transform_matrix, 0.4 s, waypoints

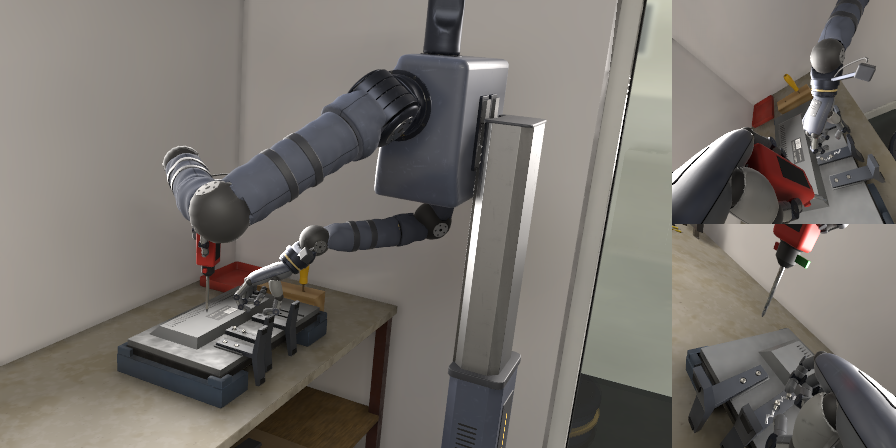R 416 50 139, 1 23 -97, 86 50 13, 15, tips 18 25 106, 17 69 107, 6 43 74, -10 41 66, -21 39 59. L 456 177 330, 0 -2 -100, -26 97 -2, 36, tips 15 -22 124, 21 -73 125, 4 -73 125, -13 -69 122, -28 -69 109. Base. Camera -423 1335 794, 43 -86 -27, -88 -47 7
right matrix: -0.512 0.859 0.009 0.416 0.837 0.496 0.231 0.050 0.194 0.125 -0.973 0.139; gripper: 0.015; thumb: 0.018 0.025 0.106; index: 0.017 0.069 0.107; middle: 0.006 0.043 0.074; ring: -0.010 0.041 0.066; little: -0.021 0.039 0.059
left matrix: -0.966 -0.260 0.002 0.456 -0.260 0.966 -0.017 0.177 0.003 -0.017 -1.000 0.330; gripper: 0.036; thumb: 0.015 -0.022 0.124; index: 0.021 -0.073 0.125; middle: 0.004 -0.073 0.125; ring: -0.013 -0.069 0.122; little: -0.028 -0.069 0.109
base: 0.000 0.000 0.000

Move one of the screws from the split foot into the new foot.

right matrix: -0.705 0.709 -0.002 0.439 0.709 0.705 0.003 0.051 0.003 0.001 -1.000 0.107; thumb: 0.018 0.026 0.106; middle: 0.006 0.043 0.073
left matrix: -0.966 -0.260 0.002 0.456 -0.260 0.966 -0.018 0.177 0.003 -0.018 -1.000 0.331; gripper: 0.021; thumb: 0.016 -0.051 0.116; index: 0.020 -0.055 0.121; middle: 0.005 -0.064 0.123; ring: -0.012 -0.066 0.121
base: 0.000 0.000 0.001
